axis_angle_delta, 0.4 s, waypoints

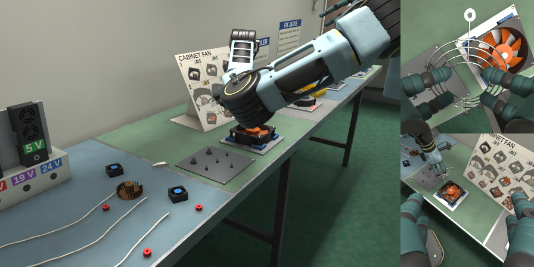R 433 -146 387, 50 63 -60, 82 -57 9, 112, tips 19 -66 131, 19 66 131, -19 66 131, -19 -66 131. L 515 181 129, 17 -8 -98, -22 -97 4, 33, tips 19 24 109, 19 -25 110, -19 -25 109, -19 24 109. Base. Camera -211 831 462, 75 -53 -39, -58 -82 0

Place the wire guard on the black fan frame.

right position: 0.0 -0.1 0.0; rotation: 0.61 -0.65 0.45 0.1
left position: 0.1 -8.3 -4.6; rotation: 0.36 0.56 -0.74 16.2; gripper: 1.8; thumb: 0.0 -0.4 -0.2; index: 0.0 0.5 -0.2; middle: 0.0 0.4 -0.2; ring: 0.0 -0.4 -0.2
base: 0.0 0.0 0.0
